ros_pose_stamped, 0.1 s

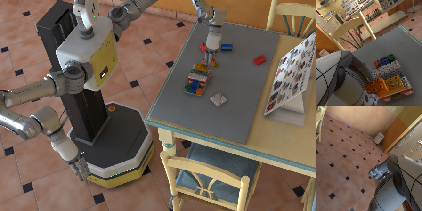R 371 -621 284, 0 0 -100, 90 -43 0, 104, tips 9 -10 133, 25 112 135, 7 113 135, -11 113 131. L 595 242 128, -4 -2 -100, -24 97 -1, 26, tips 15 -29 134, 25 -70 136, 7 -72 135, -11 -47 61. Base. Camera 1070 -1174 1608, -31 55 -78, 91 41 -7
right_pose: {position: {x: 0.3708, y: -0.6213, z: 0.2845}, orientation: {x: -0.845, y: -0.534, z: 0.000, w: 0.001}}
right_gripper: {position: 0.1037}
right_thumb: {thumb_x: 0.0088, thumb_y: -0.0099, thumb_z: 0.1331}
right_index: {index_x: 0.0249, index_y: 0.1123, index_z: 0.1349}
right_middle: {middle_x: 0.0065, middle_y: 0.1127, middle_z: 0.1353}
right_ring: {ring_x: -0.0114, ring_y: 0.1131, ring_z: 0.1313}
left_pose: {position: {x: 0.5947, y: 0.2418, z: 0.1283}, orientation: {x: 0.119, y: -0.993, z: 0.008, w: 0.021}}
left_gripper: {position: 0.0256}
left_thumb: {thumb_x: 0.0151, thumb_y: -0.0291, thumb_z: 0.1340}
left_index: {index_x: 0.0251, index_y: -0.0703, index_z: 0.1356}
left_middle: {middle_x: 0.0073, middle_y: -0.0715, middle_z: 0.1346}
left_ring: {ring_x: -0.0106, ring_y: -0.0465, ring_z: 0.0605}
base: {forward: 0.0000, left: 0.0000, turn_left: 0.000}

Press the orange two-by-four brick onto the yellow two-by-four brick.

right_pose: {position: {x: 0.3710, y: -0.6212, z: 0.2844}, orientation: {x: -0.845, y: -0.534, z: 0.001, w: 0.000}}
left_pose: {position: {x: 0.5685, y: 0.2284, z: 0.1256}, orientation: {x: 0.058, y: -0.998, z: 0.012, w: 0.029}}
left_gripper: {position: 0.0110}
left_thumb: {thumb_x: 0.0186, thumb_y: -0.0605, thumb_z: 0.1224}
left_index: {index_x: 0.0229, index_y: -0.0526, index_z: 0.1298}
left_middle: {middle_x: 0.0064, middle_y: -0.0587, middle_z: 0.1293}
left_ring: {ring_x: -0.0106, ring_y: -0.0466, ring_z: 0.0605}
